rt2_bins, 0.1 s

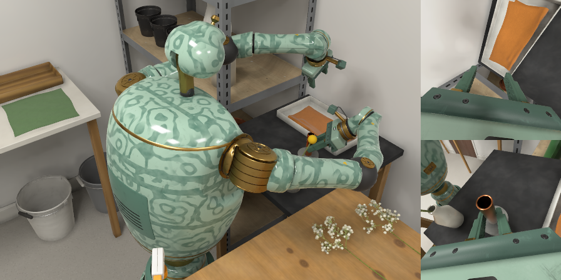R 508 -119 85, -41 66 -63, 85 53 1, 23. L 676 -6 238, 49 18 -85, -87 4 -49, 60. Base. Camera -547 -778 1044, 53 59 -61, 73 -68 -2

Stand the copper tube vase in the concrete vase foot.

0 128 128 128 128 128 128 254 128 128 128 128 128 128 117 128 128 128
